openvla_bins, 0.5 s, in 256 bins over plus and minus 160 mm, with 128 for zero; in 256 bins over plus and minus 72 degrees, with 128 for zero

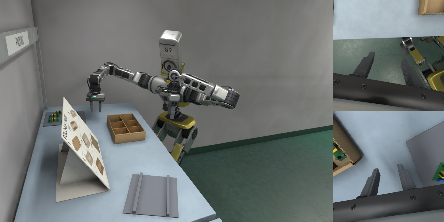R -472 -4 1368, -9 93 36, -98 -3 -17, 40. L 24 17 1077, -9 93 36, -15 -37 92, 60. Base. Camera 615, 9 -93 -36

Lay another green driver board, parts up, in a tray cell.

32 108 156 126 150 136 93 128 128 128 128 128 128 139 128 128 128
